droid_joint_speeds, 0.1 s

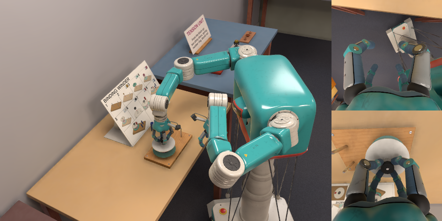R joints 88 17 -72 68 -93 90 -123, 494 3 98, 0 0 -100, 98 18 0, 25, tips 0 -19 124, 22 0 123, 0 20 124, -19 0 123. L joints 83 58 -51 139 -76 98 27, 292 170 209, 8 -3 -100, 30 -95 6, 69, tips 0 41 123, 41 0 123, 0 -41 123, -41 0 123. Torso joints 444. Base. Camera 481 1189 1216, -1 -78 -62, -100 7 -7

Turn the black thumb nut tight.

[0.03, -0.01, -0.04, 0.03, -0.08, -0.01, 0.84, 0.80, 0.000, 0.000, 0.000, 0.000, 0.000, 0.000, 0.000, 0.000, 0.000, 0.021, 0.000, 0.001, 0.00, 0.00, 0.00, 0.00, 0.00, 0.00, 0.00, 0.44, 0.000, 0.000, 0.000, 0.000, 0.000, 0.000, 0.000, 0.000, 0.000, 0.000, 0.000, 0.000, 0.000, 0.000, 0.000, 0.00]
